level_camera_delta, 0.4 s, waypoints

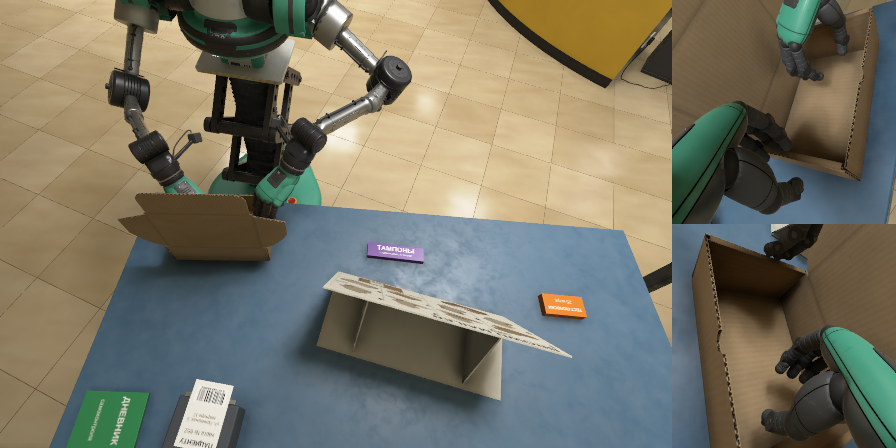R -305 795 492, -4 100 -4, 77 0 -64, 42, tips 15 16 125, 21 71 125, 4 74 125, -12 75 121, -28 77 109. L -126 748 504, -2 100 0, 76 1 65, 36, tips 15 -24 124, 21 -71 125, 4 -79 130, -13 -71 122, -28 -73 109. Base. Camera 1631, 4 85 52, 100 -4 0

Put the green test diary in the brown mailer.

R477431515500500500499t500503500i500503500m500499500l500500500 L560469544511480516496t501500500i500500500m500508495r499501499l500499500 B500500500
